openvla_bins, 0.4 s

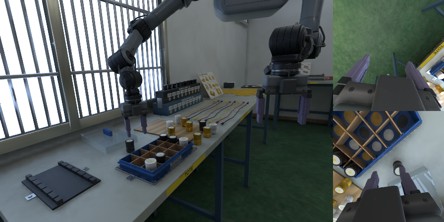R -121 84 739, 7 97 23, -91 15 -39, 54. L 322 22 516, 6 97 23, -96 -1 27, 94. Base. Camera 332, -6 -97 -24

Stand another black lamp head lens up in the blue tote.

106 129 128 128 128 128 147 128 128 128 128 128 128 255 128 128 128
